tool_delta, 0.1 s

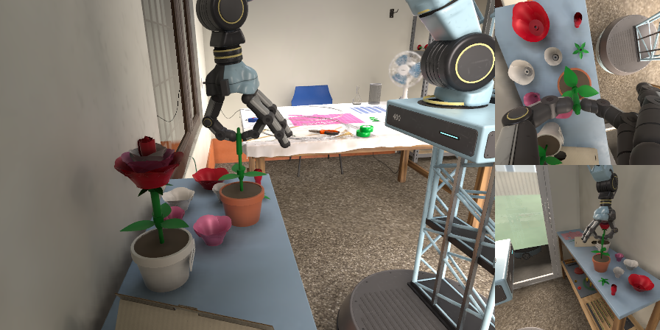R -26 205 742, 8 99 11, 98 -6 -20, 10, tips 0 -19 157, 30 109 169, 0 14 160, -30 108 169. Camera 1213, -1 34 94, 100 4 0

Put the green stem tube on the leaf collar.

R497498527500500500497t500501500i500501499m500499500r500500500
